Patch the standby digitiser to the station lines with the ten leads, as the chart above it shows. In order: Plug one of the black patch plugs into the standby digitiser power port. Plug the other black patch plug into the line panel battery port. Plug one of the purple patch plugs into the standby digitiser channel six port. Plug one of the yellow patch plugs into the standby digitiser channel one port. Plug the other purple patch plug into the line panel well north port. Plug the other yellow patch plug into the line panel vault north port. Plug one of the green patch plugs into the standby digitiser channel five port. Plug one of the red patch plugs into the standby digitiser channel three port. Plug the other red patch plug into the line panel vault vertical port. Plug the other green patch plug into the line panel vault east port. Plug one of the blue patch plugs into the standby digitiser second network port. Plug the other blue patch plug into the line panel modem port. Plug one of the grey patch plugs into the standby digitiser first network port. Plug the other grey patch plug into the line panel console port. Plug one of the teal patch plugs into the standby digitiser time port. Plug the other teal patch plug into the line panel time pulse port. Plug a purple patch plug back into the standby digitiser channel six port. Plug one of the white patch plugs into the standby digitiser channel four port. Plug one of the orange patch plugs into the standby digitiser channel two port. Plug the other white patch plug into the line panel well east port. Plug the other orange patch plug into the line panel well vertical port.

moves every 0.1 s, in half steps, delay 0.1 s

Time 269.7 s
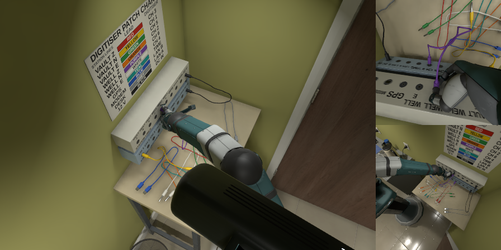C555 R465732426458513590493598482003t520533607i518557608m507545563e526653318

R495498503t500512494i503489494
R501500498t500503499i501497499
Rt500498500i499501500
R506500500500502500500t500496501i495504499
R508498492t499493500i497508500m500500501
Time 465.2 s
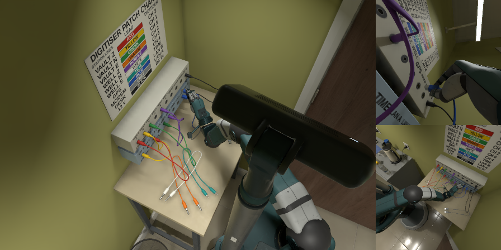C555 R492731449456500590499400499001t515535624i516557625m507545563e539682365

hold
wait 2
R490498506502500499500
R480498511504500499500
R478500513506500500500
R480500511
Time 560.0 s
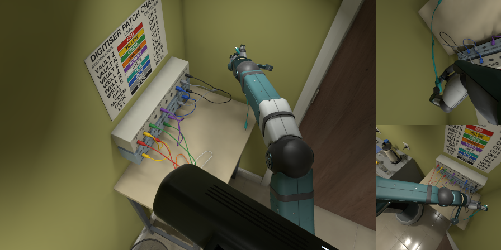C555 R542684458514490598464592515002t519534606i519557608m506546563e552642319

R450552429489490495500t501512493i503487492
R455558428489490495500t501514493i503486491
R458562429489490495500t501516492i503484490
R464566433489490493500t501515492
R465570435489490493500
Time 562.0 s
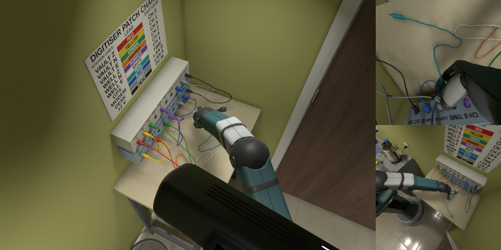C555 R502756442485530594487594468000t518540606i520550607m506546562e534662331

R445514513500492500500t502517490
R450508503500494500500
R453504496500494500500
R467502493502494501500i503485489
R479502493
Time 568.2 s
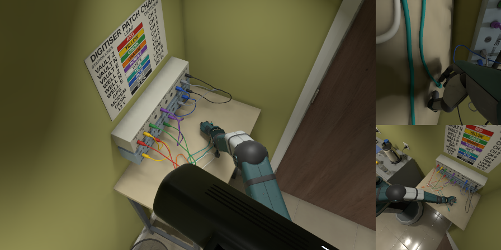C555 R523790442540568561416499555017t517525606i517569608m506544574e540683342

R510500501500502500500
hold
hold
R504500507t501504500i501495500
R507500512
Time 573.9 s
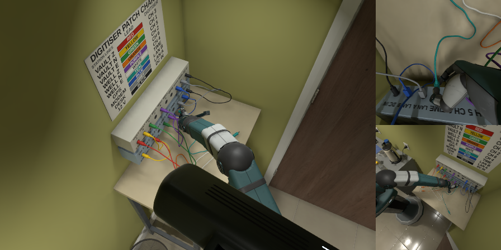C555 R483758443471515595490598482002t518533607i518557609m507545563e526670333

hold
hold
R494500507495498497500
R485498509489496493500
R485500509491496494500
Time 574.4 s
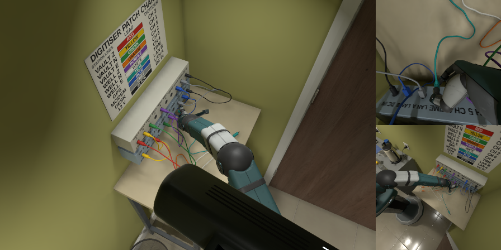C555 R481758444471518594492597479002t518533607i518557609m507544563e526671333

R490500508
R492500506
R492500506
hold
hold
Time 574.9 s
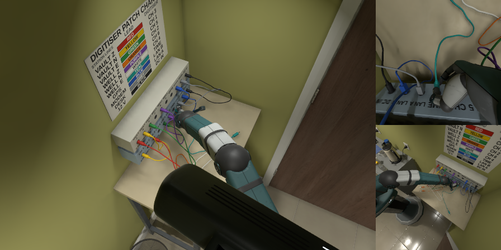C555 R478758445470521593494597476002t519533607i518557609m507544563e525674333

hold
hold
R499502504502500501500
R497502503
R492500506502498501500
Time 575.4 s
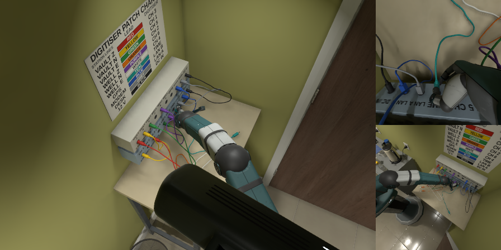C555 R478758445469521593494597476002t519533607i518557609m507544563e524674333

R487500511t501518489m500501500
R484502512
R484500512
R486500513
R489500510
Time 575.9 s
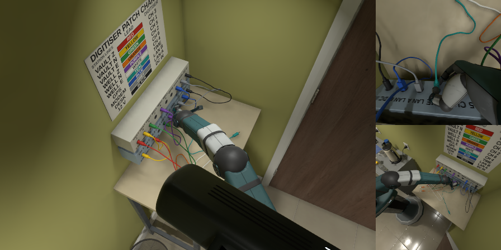C555 R476758446468520593494597477003t521533607i518557608m507545563e523676334

hold
hold
hold
R499500504t499516491i504484490m500500501
R502500501t498508497i502494495m500500502
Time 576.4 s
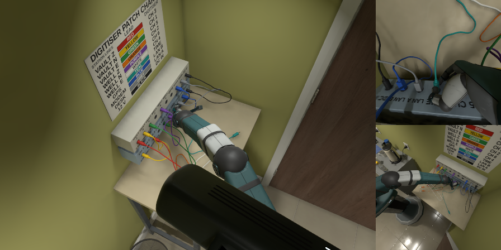C555 R475758446468520593494597477003t522533607i518557608m507545563e523676334

R502500499t497499500i500505499m500499506
R504500499t496495500i499509500m499499510
R508500492t495494500i498510500m499499510
R513498483i499506500m499500507
R525498475t499499500m500501505
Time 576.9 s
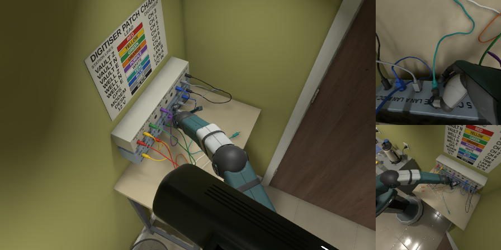C555 R476758445468520593494597477011t517528607i518566608m506543574e523675333

R537500468500502500500i500499500
R540498465500504500500
R540500467
R540504465500502500500t501500500m500500499
R541502461500502500500m500498497
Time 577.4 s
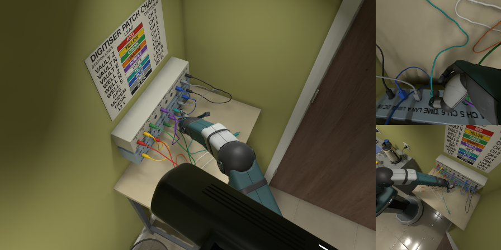C555 R484758438471520594494597478012t517528607i518566608m506545581e527666330

R528498472m500498496
R504498493m500500497
Rm500500498
Rm500500498
hold
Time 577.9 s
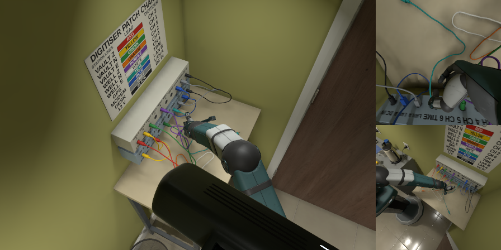C555 R489758434472520594494597478011t518528607i518565608m506543576e529661329

Rm500500499
hold
hold
R501500498
hold
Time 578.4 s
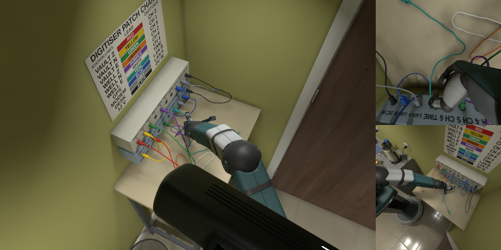C555 R489758434471520594494597478011t518528607i518565608m506543575e529661329

R500500500
hold
hold
hold
hold
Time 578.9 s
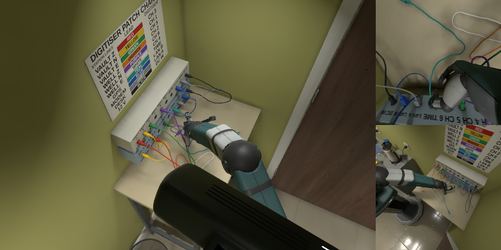C555 R489758433471520594494597478011t518528607i518565608m506543575e529662329

hold
R513500497500502500500
R529502493500504500500
R547504487500506500500
R562506483500508500500
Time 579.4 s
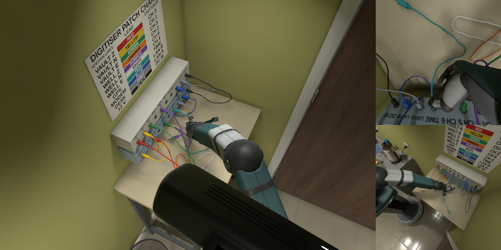C555 R493759432473520594493597478011t518528607i518565608m506543575e530660329

R566510484500510500500
R562516485500510500500
R557522486500508500500
R553530487500508500500
R548536490500508500500
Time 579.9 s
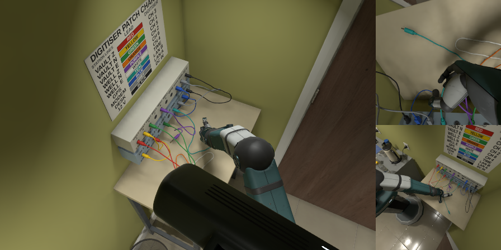C555 R510763428481519596491597479011t518528607i518565608m506543575e536657329

R541538492498506499500
R531530493
R522522495500502500500
R511512497
hold
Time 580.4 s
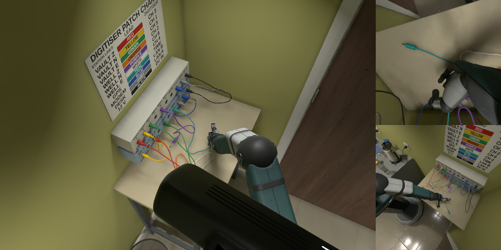C555 R519772426485520597490597479011t518528607i518565608m506543575e539661332

hold
R502500501500500500500
hold
hold
hold
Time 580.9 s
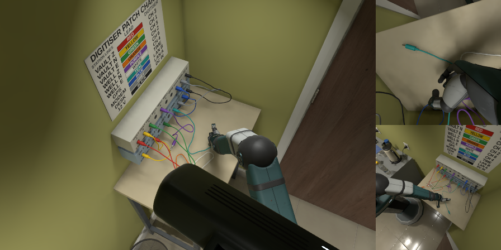C555 R519772426485520597491597479011t518528607i518565608m506543575e539661332

hold
hold
hold
R508498502497512510500t500499500i500501500
R518498503494528523500
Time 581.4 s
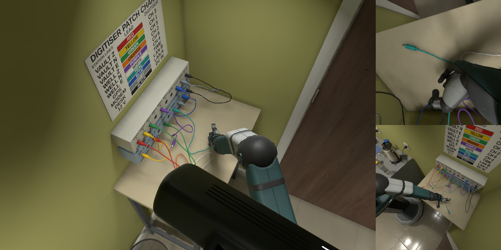C555 R519772426488520597487597478011t518528607i518565608m506543575e539661332

R528498505492546537500
R537498508489560549500
R543498509490568555500
R545500510491570558500
R545502510493572560500
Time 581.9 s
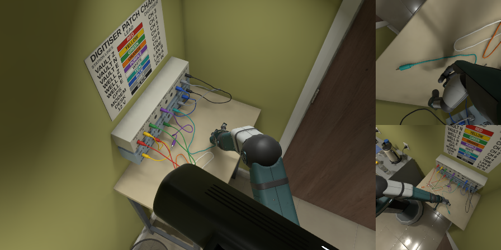C555 R531772428530533589436577493012t518527607i518566608m506543575e543660332

R545506510494572563500
R545510510500570562500
R546514508506568564500
R546520508510564565500
R544522507515558562500
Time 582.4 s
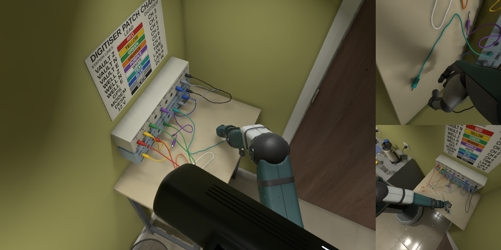C555 R544775430552557564415533540012t518527607i518566608m506543575e548662334

R533520507516544550500
R522516504512528534500
R512508501506514518500
hold
R501500498502500501500
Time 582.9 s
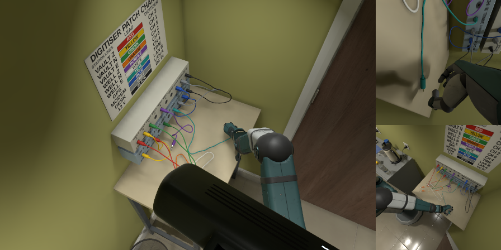C555 R550780431548569554425500566012t518527607i518566608m506543575e552667337

hold
hold
R501520502495504505500
R501538504489506510500
R499536502492504506500
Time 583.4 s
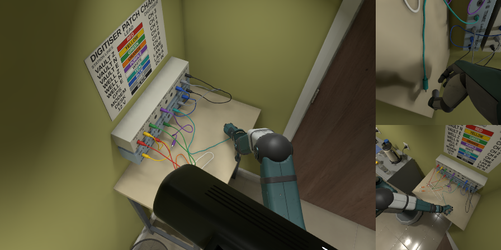C555 R550783431547571552427500568012t518527607i518566608m506543575e552668338

R500526500
R500522500
R500522500500500500500
R500514500
hold
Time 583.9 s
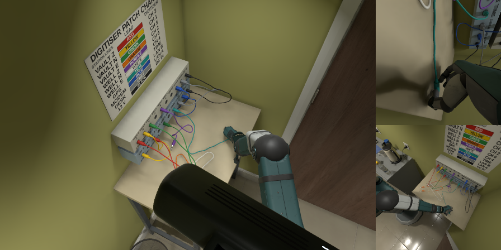C555 R550791431547573549428500569012t518527607i518566608m506543575e552674341

hold
hold
R500500500
Rt500505500i500495500
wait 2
Ri501495500
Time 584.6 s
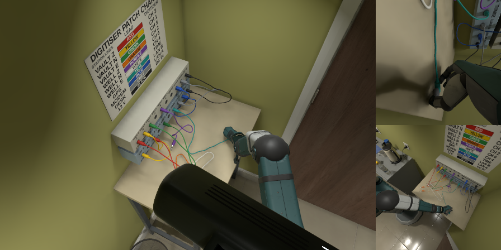C555 R550791431547573549427500569007t518531607i518563608m506543574e552674341

Rt500501500i501495500
Rt500498500i501495500
Rt500499499i500499499
Rt500504497i500497497m500500498
Rt501508496i501495496m500500497
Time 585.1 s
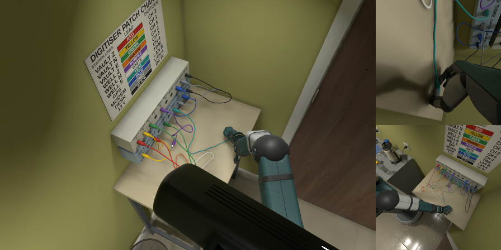C555 R550791431547573549427500569005t518531606i519558608m506543574e552674341

Ri501494497m500500497
Rt501508497i501493498m500500497
Rm500500497
Rt500509496i501492497m500500497
Rm500500497
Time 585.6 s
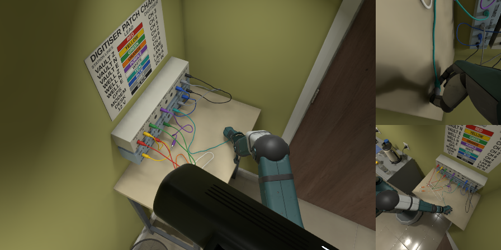C555 R550790431547573549427500569002t518533607i518558608m506543570e552674341

hold
Rt501509495m500500497
hold
Rt502513492i503488493m500500497
Rt502517490i503485491m500501498
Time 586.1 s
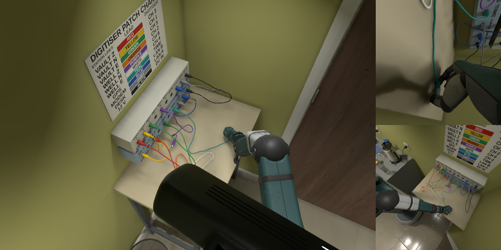C555 R550791431547573549427500569002t517533607i518558608m506543566e552674341

Rm500501498
Ri498485491
Rt505516491i501483490m500501499
Rt505517490
hold
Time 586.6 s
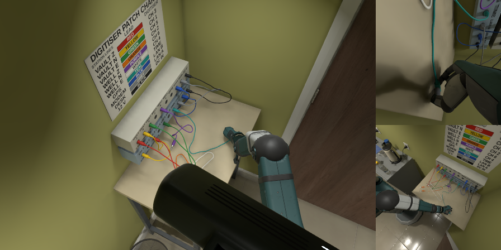C555 R550790431547573549427500569003t517534607i518558609m506545563e552674341

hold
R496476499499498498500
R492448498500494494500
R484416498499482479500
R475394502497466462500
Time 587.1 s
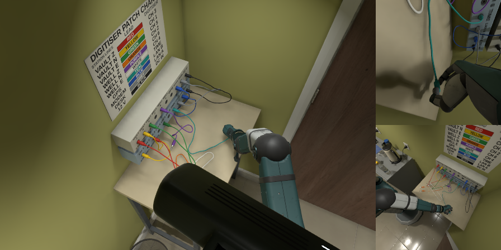C555 R548780431549570552423506564003t519533607i518557608m506545563e551666337

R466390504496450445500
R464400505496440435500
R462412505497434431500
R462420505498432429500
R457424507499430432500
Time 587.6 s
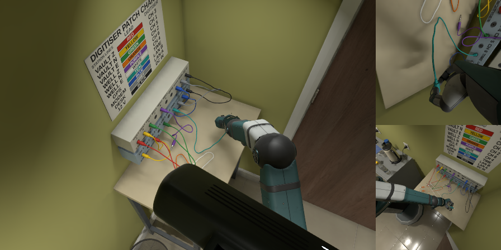C555 R539754432547544576417552521003t519533607i518557608m506545563e548652328

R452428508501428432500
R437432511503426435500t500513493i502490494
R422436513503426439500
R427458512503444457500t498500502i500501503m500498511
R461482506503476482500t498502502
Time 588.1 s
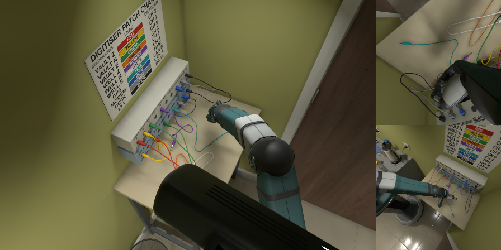C555 R520735436506524597463591480000t520541605i520551606m506545563e543646321

R491498502t498503501
R500500500t500506497i501494497m500501502
R504502499499504502500t501507495i501493495m500501499
R514512502499514512500t501500499i500499497m500500499
R530524506498530524500t500492500i498510500m500500501
